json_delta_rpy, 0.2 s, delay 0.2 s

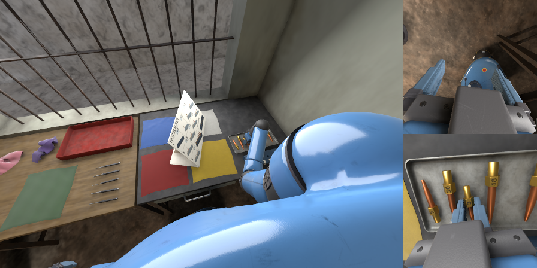R 423 -527 865, 18 0 -98, -6 -100 -1, 18. L 180 550 883, 0 0 -100, 71 -71 0, 94. Base. Head -25 54. Camera 97 -30 1661, 53 -24 -81, -41 -91 0

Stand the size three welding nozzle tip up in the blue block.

{"right": {"position": {"x": -1.8, "y": 0.4, "z": 22.0}, "rotation": {"roll": 3.7, "pitch": -0.9, "yaw": -6.7}, "grip": 0.00}}
